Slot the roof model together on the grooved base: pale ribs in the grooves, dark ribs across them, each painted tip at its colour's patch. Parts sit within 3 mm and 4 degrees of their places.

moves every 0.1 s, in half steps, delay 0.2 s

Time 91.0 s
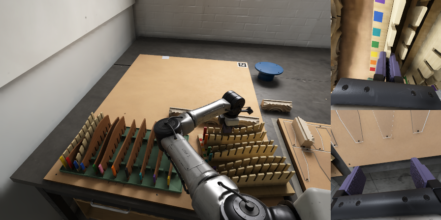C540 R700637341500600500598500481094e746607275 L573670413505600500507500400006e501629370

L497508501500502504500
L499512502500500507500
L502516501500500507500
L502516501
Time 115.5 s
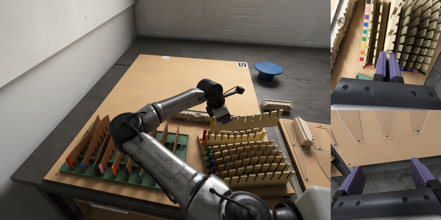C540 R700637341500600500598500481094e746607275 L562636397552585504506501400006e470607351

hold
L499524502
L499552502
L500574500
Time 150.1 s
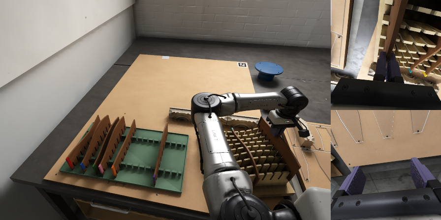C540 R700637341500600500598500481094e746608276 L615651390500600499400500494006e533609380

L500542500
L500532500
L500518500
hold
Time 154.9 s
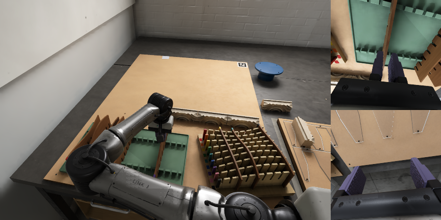C540 R700637341500600500598500481094e746607275 L494656390500600500402500518015e450608320

L500536500
L500522500
hold
L500504500
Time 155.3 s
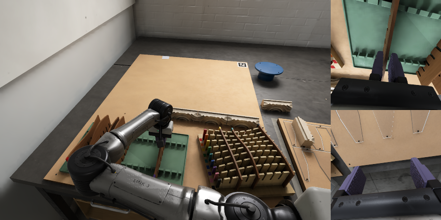C540 R700637341500600500598500481094e746607275 L494663390500600500402500518015e451609321

L500500500500500500485
hold
hold
L500500500
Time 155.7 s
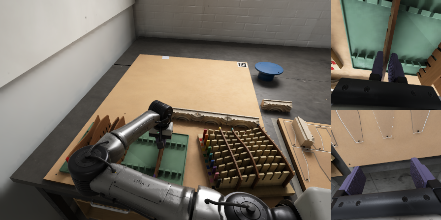C540 R700637341500600500598500481094e746607275 L494664390500600500402500518015e451609321

hold
hold
L500498500
L500488500
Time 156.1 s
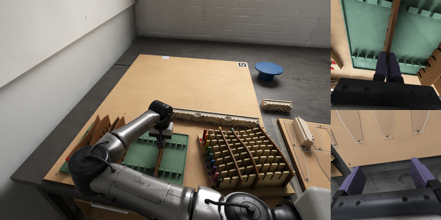C540 R700637341500600500598500481094e746607275 L494664390500600500402500518006e451609321

L500472500
L500444500
L500424500
L500432500
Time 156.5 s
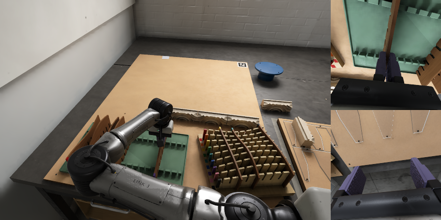C540 R700637341500600500598500481094e746607275 L494660390500600500402500518006e450609320

L499458502
L502482501
L502494501
L500498500
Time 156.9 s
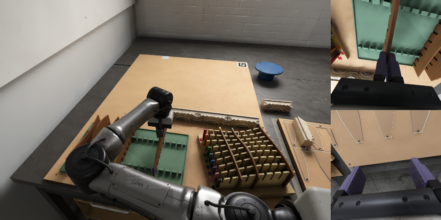C540 R700637341500600500598500481094e746607275 L493648390500600500402500518006e450607320

hold
L500496500
L507484500500494500500
L516466500500486500500
Re502500501 L536434498500466500500e510484522
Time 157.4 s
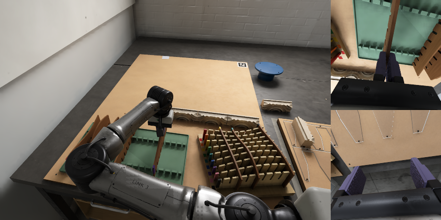C540 R700637341500600500598500481094e746607275 L494647390500600500402500518006e450607321

L558410497500448500500e518478536
L572426497500434500500e522480546
L580458495500426500500e526486550
L583484494500424500500
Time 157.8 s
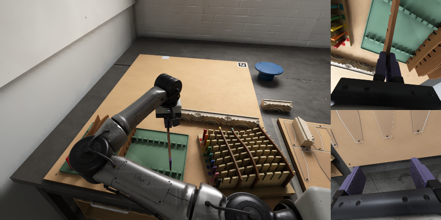C540 R700637341500600500598500481094e746607275 L503633389500600500401500489006e452604325

L584496492500424500500
L583500494498424499500
L582500496500422500500
L582500496500422500500e536486549
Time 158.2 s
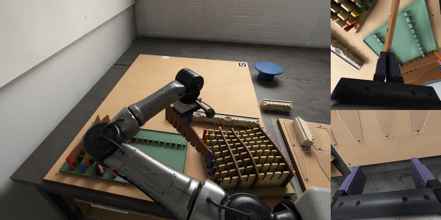C540 R700637341500600500598500481094e746608275 L520630387500600500421500438006e458602336

L583500494501424498500
L583498494501424498500
L583500494500422500500
L582500496500422500500
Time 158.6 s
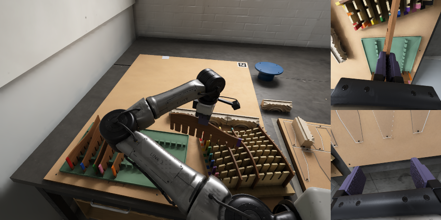C540 R700637341500600500598500481094e746608275 L538629386500600500467500406006e466600347

L582500496500424500500
L583500494501424498500
L583500494501424498500e564480545
L582498496500424500500
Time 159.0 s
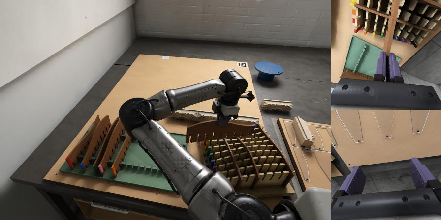C540 R700637341500600500598500480094e746608275 L555630385499600500523500403006e478598358

L582498496500422500500
L583500494500422500500
L583500494501424498500
L583498494501424498500
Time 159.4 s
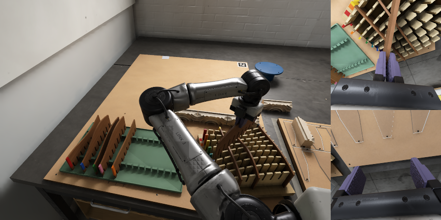C540 R700637341500600500598500481094e746608275 L573630383499600500571500430006e492594367

L580498495500424500500e573476525
L576498494500428500500
L568500496501438498500
L546500497501458498500
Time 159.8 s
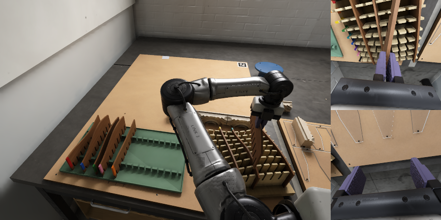C540 R700637341500600500598500481094e746608275 L590629382499600500598501478006e508591374

L524498498500476500500
L509498501
hold
L500500500
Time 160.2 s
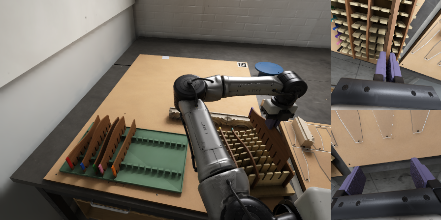C540 R700637341500600500598500481094e746608275 L599629381500600500600500506006e517588376

hold
L498506499
L498534499
L499564497
L501576498
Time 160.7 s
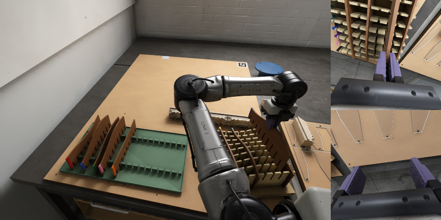C540 R700637341500600500598500481094e746608275 L599631381500600500600500506006e518588376

L500566500
L500550500
L500536500
L500536500
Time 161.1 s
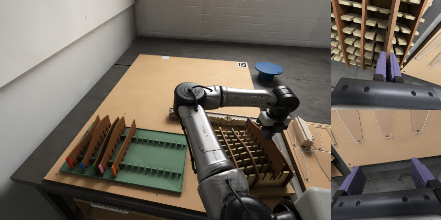C540 R700637341500600500598500480094e746608275 L599645381500600500600500506006e518596377

L500544500
L500550500
L500546500
L500534500
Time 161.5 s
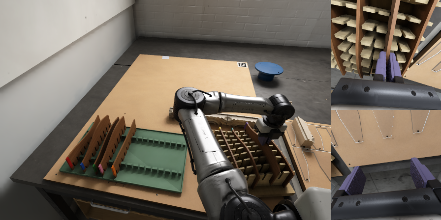C540 R700637341500600500598500481094e746608275 L599654381500600500600500505006e518601378

L500518500
L500508500
hold
hold
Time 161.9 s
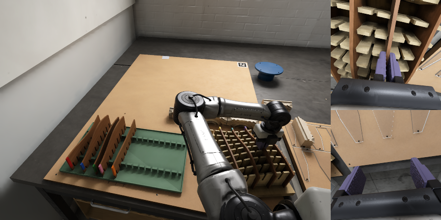C540 R700637341500600500598500481094e746608275 L599660381500600500600500506006e518605378

L500500500500498500514
L500500500500498500506
hold
hold
hold
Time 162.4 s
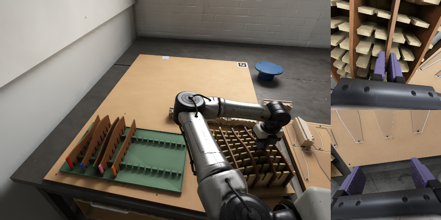C540 R700637341500600500598500481094e746608275 L599660381500600500600500506014e518606378

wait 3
L500486500
L500472500
L499464502e498476499
L497466501e497474498
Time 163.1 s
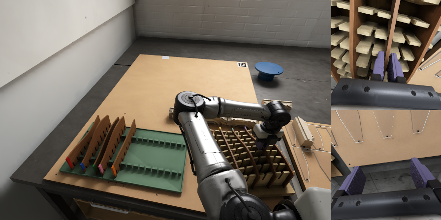C540 R700637341500600500598500481094e746608275 L599660381500600500600500506012e518605378

L491478499500502500500
L478494498498502499503
L442498500500502500500
L408500501500504500500
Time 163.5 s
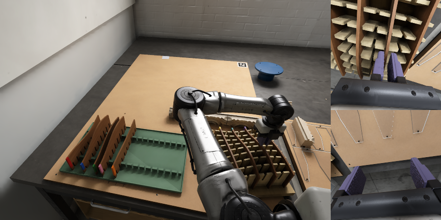C540 R700637341500600500598500481094e746608275 L598653381500600500600500506012e517601378

L383500500500506500500
L374502499500506500500
L370502499500506500500e381502433
L370500499499506502500e387500425
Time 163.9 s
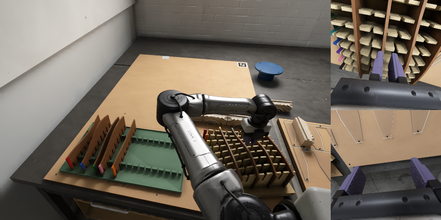C540 R700637341500600500598500481094e746608275 L581653381500600500600500503015e500601372

L370500499499506502500e393504417
L370500499499506502500e402506411
L372500500500506500500e411504404
Re502496501 L370500499500506500500
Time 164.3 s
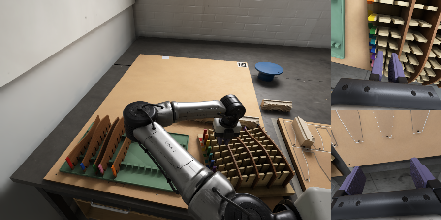C540 R700637341500600500598500481094e746608275 L554653381500600500600500499015e476602357

L372500500500506500500
L372500500499506502500
L370502499499506502500
L370500499502506501500
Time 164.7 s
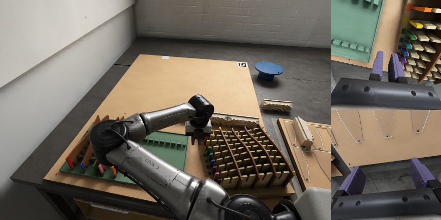C540 R700637341500600500598500480094e746607275 L526653382501600500600499494015e458603336

L372500500502506501500
L372500500499506502500
L372504500499506502500
L371512502500506500500
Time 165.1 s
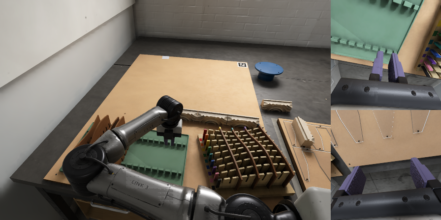C540 R700637341500600500598500481094e746607275 L499653382501600500599500490015e449606317

L370524499500506500500
L372534500502506501500
L381540501
L397540501501504503500
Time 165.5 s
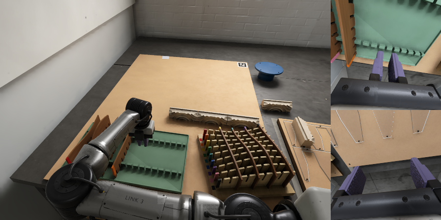C540 R700637341500600500598500481094e746607275 L471656382501600500599499485015e446608304

L427530501499504502500
Re502500501 L462518501e500508500
L487508502
L497502501502500501500
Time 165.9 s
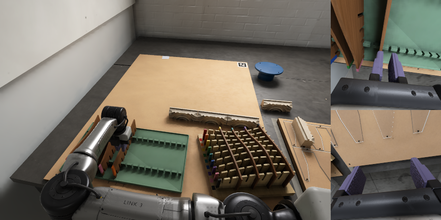C540 R700637341500600500598500481094e746607275 L450663382500600499598500482015e445608301

hold
hold
L502506501
L502512501
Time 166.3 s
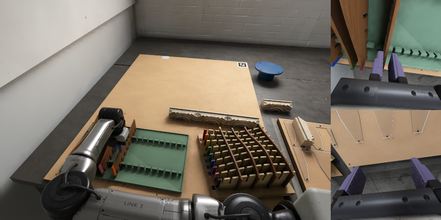C540 R700637341500600500598500481094e746607275 L448664382500600500598500482015e445609300

L502524501
L500532500
L500526500
L500516500
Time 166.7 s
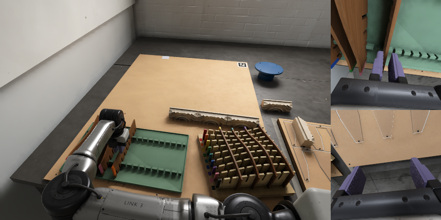C540 R700637341500600500598500481094e746607275 L448667382500600500598500482015e445609301

hold
hold
L500500500500500500485
hold
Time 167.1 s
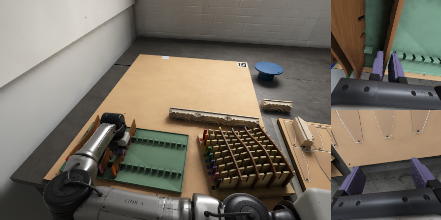C540 R700637341500600500598500481094e746607275 L448671382500600500598500482015e445609302

hold
hold
hold
hold
L500498500
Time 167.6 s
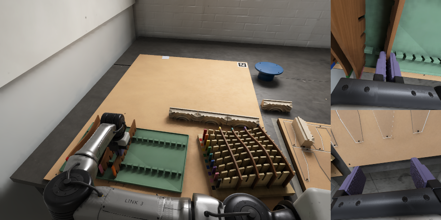C540 R700637341500600500598500481094e746607275 L448671382500600500598500482006e445609302

L500488500
L500470500
L500442500
L497424501
L497434501
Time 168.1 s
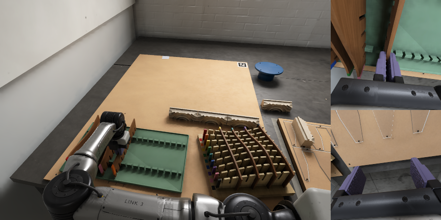C540 R700637341500600500598500481094e746607275 L448668382500600500598500482006e445609301

L500458500
L502480501
L502494501
hold
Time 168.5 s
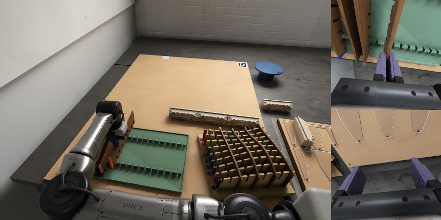C540 R700637341500600500598500481094e746607275 L448655382500600500598500482006e445608300

hold
L509484501500506500500
L520464502500516500500
L547428507500536500500
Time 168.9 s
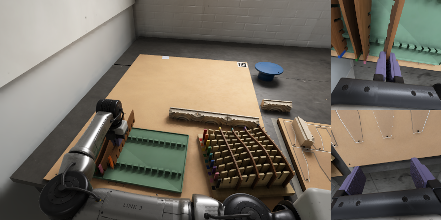C540 R700637341500600500598500481094e746607275 L448654382500600500598500481006e445608300

L573400511500554500500
L592398513500568500500
L601418514500576500500
L604452513500578500500
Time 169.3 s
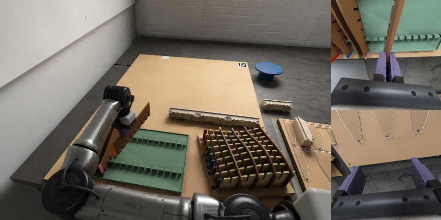C540 R700637341500600500598500481094e746607275 L460638383500600500588500453006e445607303

L604482513498578499500e513488548
Re500502500 L606498515498580499500e517486550
Re502504501 L606500515499580497500e517484552
L606500515501578498500e523486556
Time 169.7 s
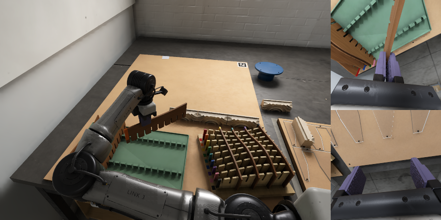C540 R700637341500600500598500480094e746607275 L481629386499600500549500413006e448605313

L604500513501578498500e527486560
L604500513500578500500e531486565
L604498513500578500500e536484568
L604500513498578499500
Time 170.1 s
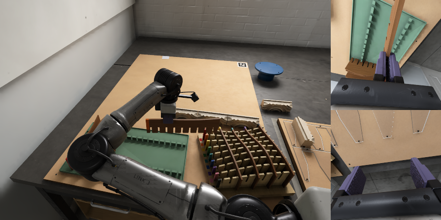C540 R700637341500600500598500481094e746608275 L503629388500600500492500400006e452602325

L604500513499578497500
L604500513501578498500
L604500513500578500500
L604500513500578500500
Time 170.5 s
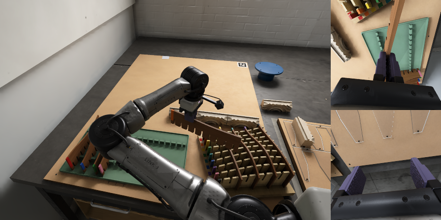C540 R700637341500600500598500480094e746608276 L526629391500600500439500421006e461599340

L601498514500576500500e566484565
L595500513500570500500
L583500510498562499500
L559500507499544497500
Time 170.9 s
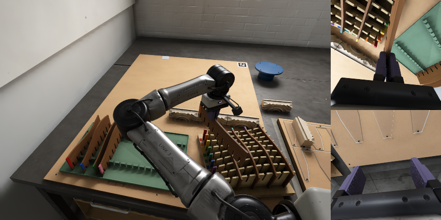C540 R700637341500600500598500481094e746608276 L547629394499600500406499466006e474597355

L532498505501524498500
L511498502500510500500
hold
hold
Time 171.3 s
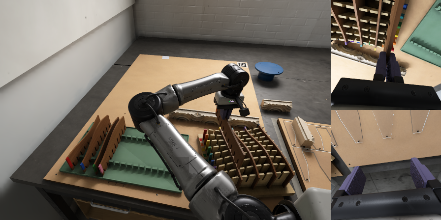C540 R700637341500600500598500481094e746608276 L558629395500600500400500494006e484596362

hold
L500534500
L500568500
L499594497
L501598498
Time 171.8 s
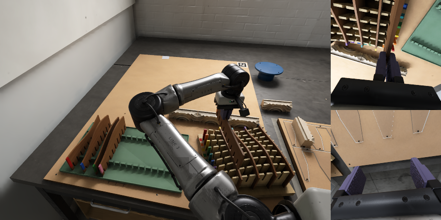C540 R700637341500600500598500481094e746608276 L558631395500600500400500494006e484597363

L500590500e494536499
L500570500e497522501
L499548502
L498536499
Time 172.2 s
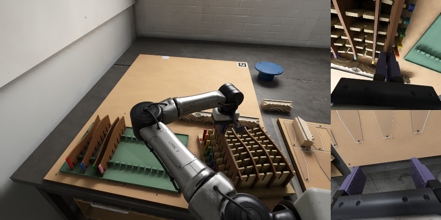C540 R700637341500600500598500480094e746608276 L558651395500600500400500494006e483606363

L500528500
L500528500
L500528500
L500526500
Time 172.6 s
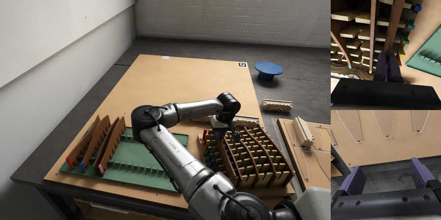C540 R700637341500600500598500481094e746608275 L558660395500600500400500494006e483609363

L500522500
L500516500
L500508500
hold
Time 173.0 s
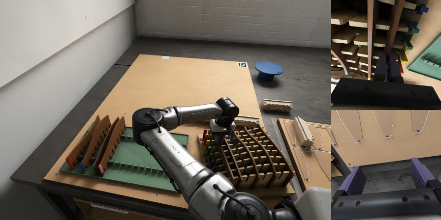C540 R700637341500600500598500481094e746608275 L558666395500600500400500494006e484612363

hold
L500500500500500500515
L500500500500500500506
hold
hold
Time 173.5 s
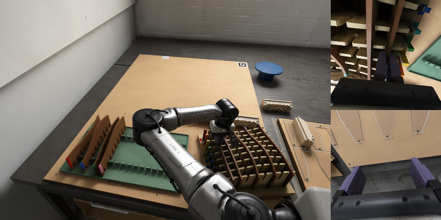C540 R700637341500600500598500481094e746608275 L558667395500600500400500494006e484612363

hold
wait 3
L500484500
L497466501
L492450502500494500500
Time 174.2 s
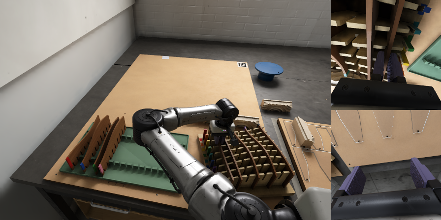C540 R700637341500600500598500481094e746608275 L558667395500600500400500494012e484612363

L478446501500484500500
L450460502500466500500
L419486503500446500503
L397498504500430500500
